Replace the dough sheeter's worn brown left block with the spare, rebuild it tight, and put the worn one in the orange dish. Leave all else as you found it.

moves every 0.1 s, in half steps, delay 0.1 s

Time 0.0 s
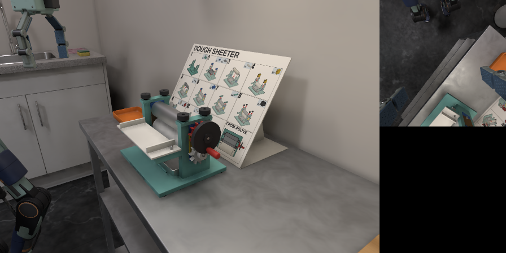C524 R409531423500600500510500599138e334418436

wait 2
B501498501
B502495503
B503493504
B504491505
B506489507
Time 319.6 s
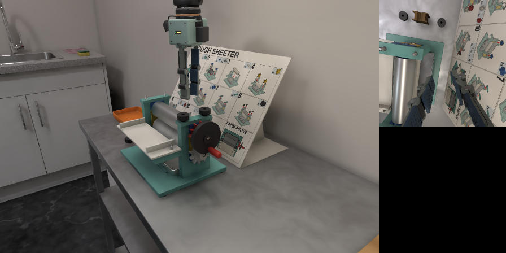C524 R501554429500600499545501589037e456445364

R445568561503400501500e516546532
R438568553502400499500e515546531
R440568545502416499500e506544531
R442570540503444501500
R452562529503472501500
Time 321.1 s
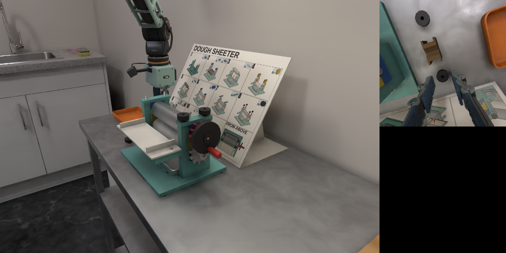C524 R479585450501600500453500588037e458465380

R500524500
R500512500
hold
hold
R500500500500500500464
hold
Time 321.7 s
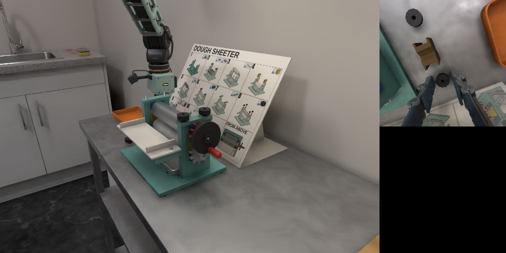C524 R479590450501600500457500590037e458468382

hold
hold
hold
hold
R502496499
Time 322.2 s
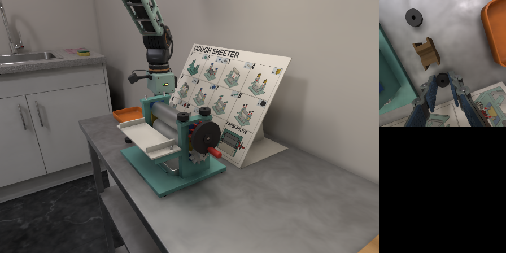C524 R479590450501600500457500590025e458468382

R502482499500496500500
R500464500500488500500
R499452498500458500500
R501448497500428500500
R502446495498410501500
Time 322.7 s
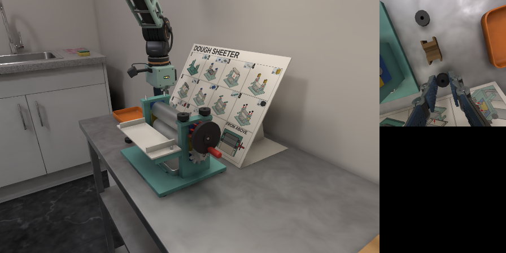C524 R479581449501600500438500579025e460463378

R502444495498402501500
R503442494500402500500
R503444489500402500500
R502444487498400501500
R502446487498402501500e525486467
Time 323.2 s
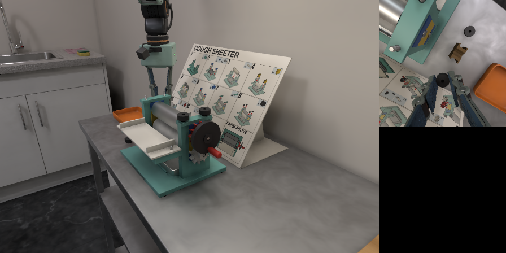C524 R480566447501600500400501499025e465456369

R504446486500400500500e526486465
R506448483500402500500
R504448479500400500500
R505450476498402501500
R508452473498402501500
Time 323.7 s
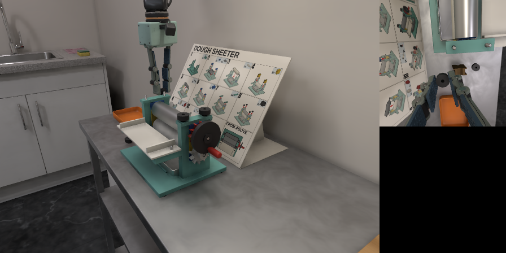C524 R480553443500600501435501424025e469452361

R508456470498402501500
R509464463500404500500
R509472458500404500500e526490453
R510492457500408500500e531500457
R511514462498418501500e529508465
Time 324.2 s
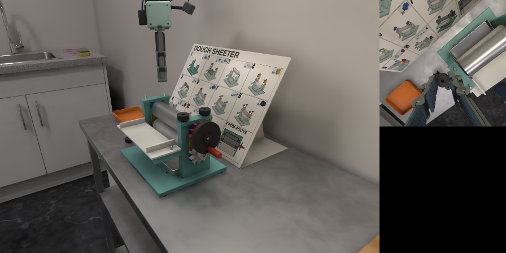C524 R482542434500600500522500403025e475448349

R506526474498444501500e523512480
R503526485498472501500
R502518495500488500500
hold
hold
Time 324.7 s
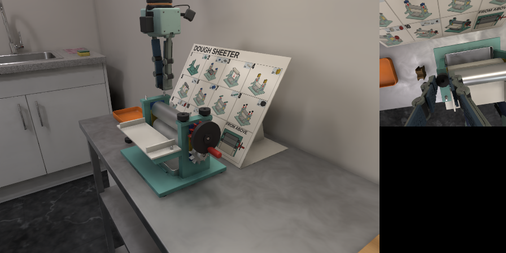C524 R484547427500600499563500422025e480450344

hold
R500502500
R500504500
R500508500
R500508500
R500508500
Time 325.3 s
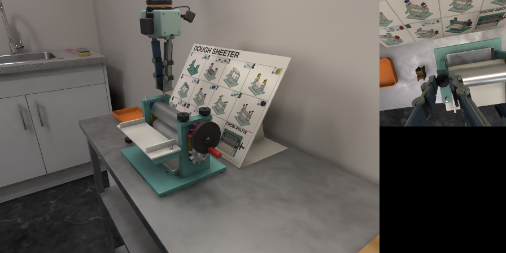C524 R484547427500600500563500422025e480451344

R500508500
R500510500
R500508500
R500506500
R500504500
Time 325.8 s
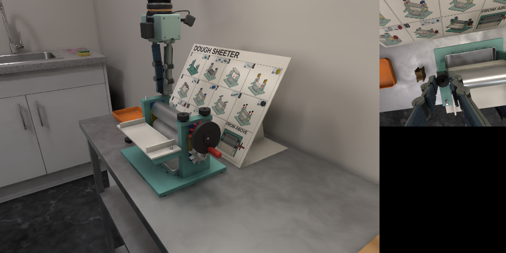C524 R484550427500600500563500422025e480452345

hold
hold
R500504500500524500500
R500504500500552500500
R500504500500580500500
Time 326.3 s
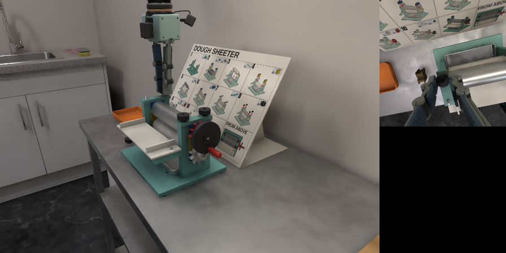C524 R484550427500600500553500415024e480451345

R500504500500600500500
R500504500500608500500
R500504500500612500500e472482511
R500504500500612500500
R500504500500612500500
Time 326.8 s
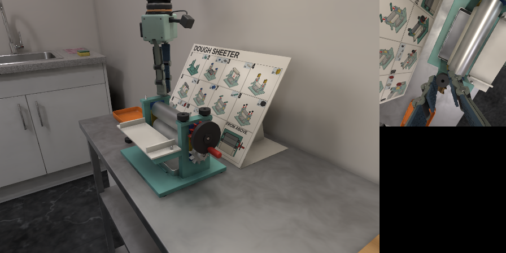C524 R484550427500600500462500408024e473445348

R500504500500612500500
R500504500500612500500
R500504500500610500500
R500504500500612500500e476490514
R500504500500610500500
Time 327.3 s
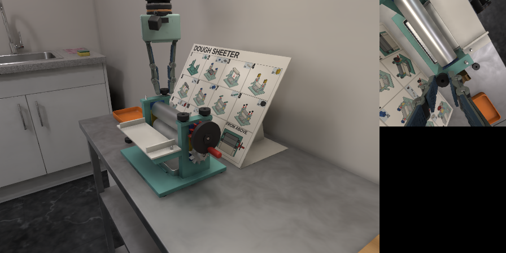C524 R484550427501600500400501498024e463440352

R500504500500610500500
R500504500500612500500
R500504500500612500500
R500504500500610500500
R500504500500610500500
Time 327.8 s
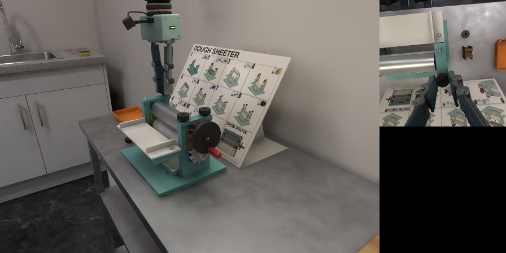C524 R484550427501600500440501580024e457438355

R500504500500610500500
R500504500500610500500
R500504500500612500500
R500504500500610500500e481498511
R500504500500612500500
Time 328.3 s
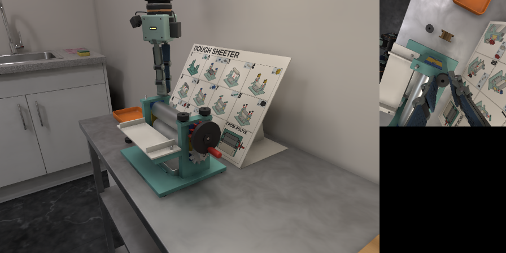C524 R484549427500600499538500592024e449437359

R500504500500612500500
R500504500500610500500
R500504500500606500500
R500504500499566498500
R500504500499524498500
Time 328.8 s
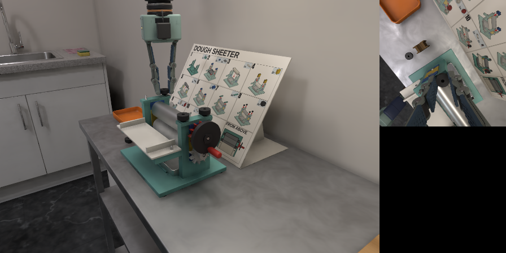C524 R484549427500600500599500517024e442437363

hold
hold
R500504500500500500512
R500504500500496500500
R500504500500476500500
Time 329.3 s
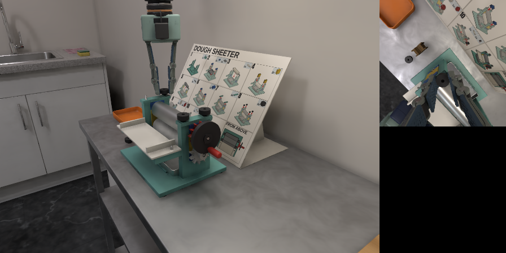C524 R484550427500600500599500516028e442437363

R500500500500452500500
R500500500500424500500
R500500500500402500500
R500500500500390500500
R500498500500390500500
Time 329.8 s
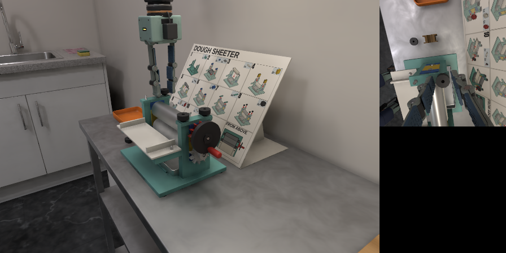C524 R484550427500600499569500573037e446437361

R500500500500392500500e530502483
R500500500500390500500
R502500499500390500500
R500500500500390500500
R500500500498390501500
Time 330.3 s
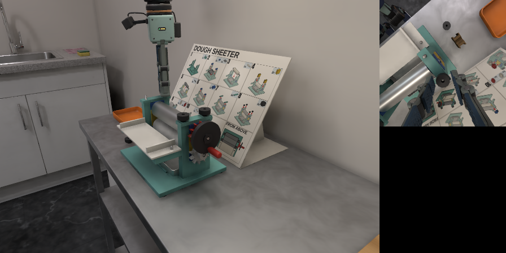C524 R484550427501600500471500596037e453437357

R500500500498392501500
R500500500500392500500
R500500500500390500500
R500500500500392500500e535512485
R500500500500392500500
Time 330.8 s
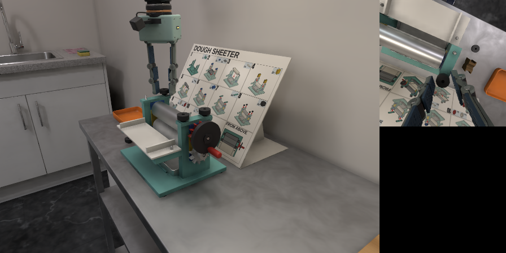C524 R484550427501600500401501513037e462440353

R500500500498390501500
R500500500498390501500
R500500500500390500500
R500500500501392502500
R500498500500392500500
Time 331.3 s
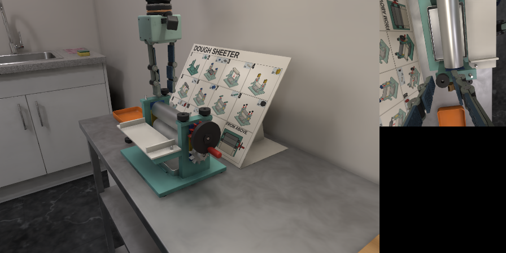C524 R484550427501600500431500427037e468443350

R502500499500392500500
R500500500500390500500
R500500500500388500500e534528488
R500500500500392500500
R500500500500400500500
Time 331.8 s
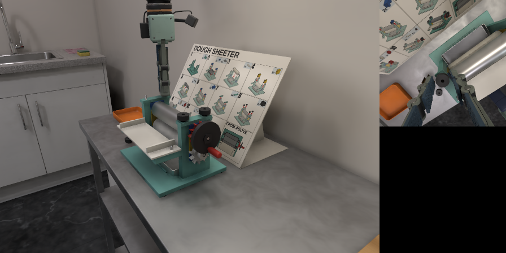C524 R484550427500600500529500404037e477448346

R500500500500438500500
R500502500500478500500
hold
hold
R500500500500502500464
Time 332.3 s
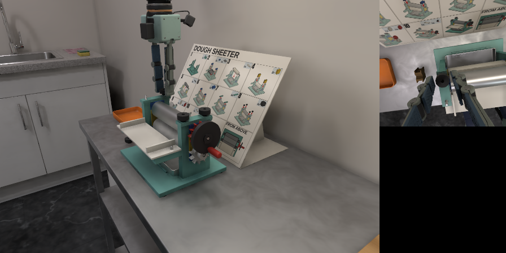C524 R484550427500600500563500422037e480452345

R500500500500506500500
R500500500500524500500
R500500500500548500500
R500500500500578500500
R500500500500598500500
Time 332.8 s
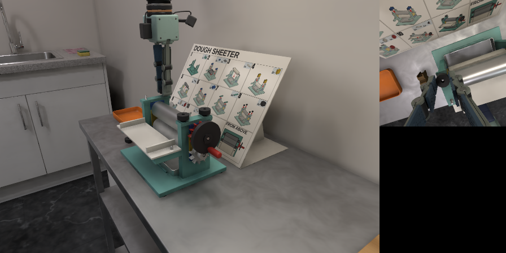C524 R484550427500600500532500405026e477449346

R500500500500610500500e475480509
R500500500500610500500
R500500500500608500500
R500500500500608500500
R500500500500610500500
